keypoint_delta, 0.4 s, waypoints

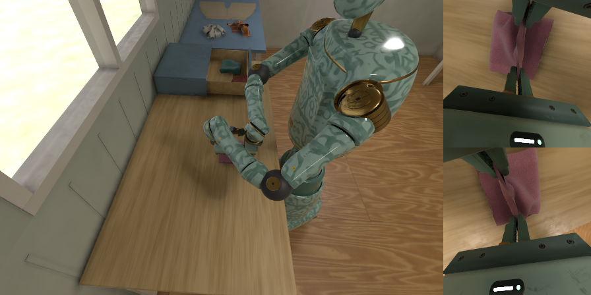R 123 739 604, -8 94 33, 6 -33 94, 5. L 32 743 603, 19 93 31, -8 33 -94, 6. Base. Camera 813, 1 77 63, 100 -2 0

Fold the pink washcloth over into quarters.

R499536486502496510501498500 L499534484499497511499499503 B500500500
